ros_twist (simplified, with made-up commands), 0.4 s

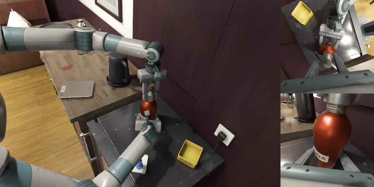R 726 -17 51, 45 73 -51, 85 -52 0, 89. L 722 -22 221, 0 0 -100, -98 18 0, 49. Base. Camera 327 -573 855, 38 63 -68, 87 -49 4

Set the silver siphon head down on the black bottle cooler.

right_twist: {linear: {x: 0.000, y: 0.000, z: 0.000}, angular: {x: 0.00, y: 0.00, z: 0.00}}
right_gripper: {position: 0.079}
left_twist: {linear: {x: 0.000, y: 0.000, z: 0.002}, angular: {x: 0.01, y: -0.01, z: 2.04}}
left_gripper: {position: 0.039}
cmd_vel: {linear: {x: 0.000, y: 0.000}, angular: {z: 0.000}}
